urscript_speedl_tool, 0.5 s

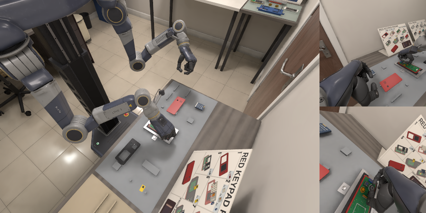R 15 718 333, -4 100 -5, 82 0 -57, 8, tips 17 30 107, 18 62 108, 7 44 67, -10 42 60, -22 40 55. L 113 599 625, -24 85 -47, -67 21 72, 6, tips 18 -32 106, 18 -62 108, 6 -43 74, -10 -40 66, -21 -39 59. Base. Camera 736, -1 82 57, 100 2 0

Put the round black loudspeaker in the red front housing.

speedl(in_tool([-0.002, 0.000, -0.022, 0.00, 0.00, 0.00]), a=5) # right
rq_move(229) # right
set_thumb([0.000, 0.002, -0.002]) # right
set_index([-0.002, 0.002, 0.000]) # right
set_middle([0.000, 0.000, 0.004]) # right
set_ring([0.000, -0.002, 0.004]) # right
set_little([-0.001, 0.000, 0.002]) # right
speedl(in_tool([0.000, 0.000, 0.000, 0.00, 0.00, 0.00]), a=5) # left
rq_move(239) # left
set_thumb([0.000, 0.000, 0.000]) # left
set_index([0.000, 0.000, 0.000]) # left
set_middle([0.000, 0.000, 0.000]) # left
set_ring([0.000, 0.000, 0.000]) # left
set_little([0.000, 0.000, 0.000]) # left
set_base([0.000, 0.000, 0.000])
